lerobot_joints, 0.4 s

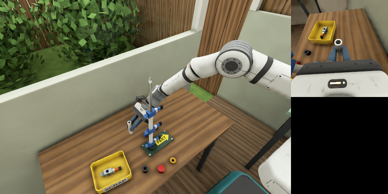R joints -27 70 70 81 50 50, 627 478 107, -7 81 -58, 100 8 -1, 18. Torso joints 529. Camera 174 643 751, 64 -37 -68, -52 -85 -3
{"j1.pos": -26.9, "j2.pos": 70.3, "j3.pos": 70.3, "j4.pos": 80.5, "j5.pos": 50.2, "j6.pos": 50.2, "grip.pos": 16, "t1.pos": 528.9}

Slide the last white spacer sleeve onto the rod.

{"j1.pos": -27.0, "j2.pos": 58.8, "j3.pos": 72.2, "j4.pos": 72.9, "j5.pos": 52.5, "j6.pos": 62.4, "grip.pos": 0, "t1.pos": 528.9}
